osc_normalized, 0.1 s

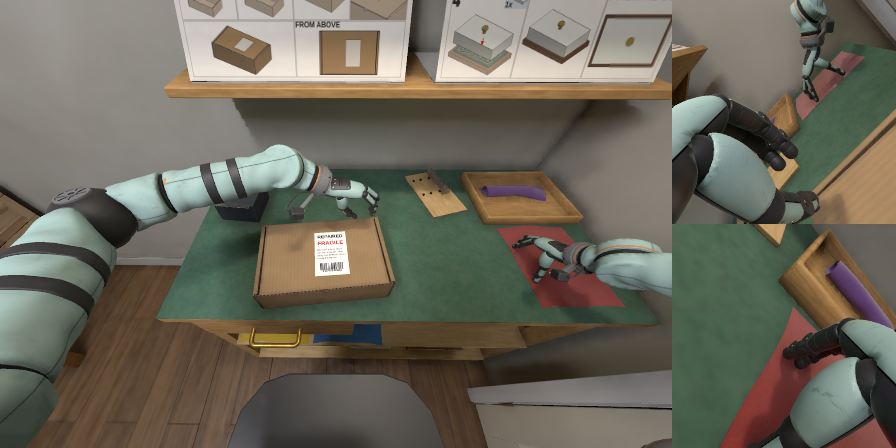R 441 -502 11, 2 -1 -100, 100 -2 2, 81, tips 12 -11 103, 18 88 105, 3 91 105. L 495 -62 144, 2 -39 -92, -3 92 -39, 29, tips 12 -19 104, 18 -60 105, 3 -60 105. Base. Head 0 43. Camera 153 -2 538, 62 0 -79, 0 -100 0

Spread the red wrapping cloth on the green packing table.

[-0.002, 0.010, 0.000, 0.000, 0.000, 0.000, -0.99, 0.000, 0.000, 0.000, 0.000, 0.000, 0.000, 0.000, 0.000, 0.000, 0.000, 0.000, 0.000, 0.000, 0.000, 0.000, 0.29, 0.000, 0.000, 0.000, 0.000, 0.000, 0.000, 0.000, 0.000, 0.000, 0.000, 0.000, 0.000, 0.000, 0.000]
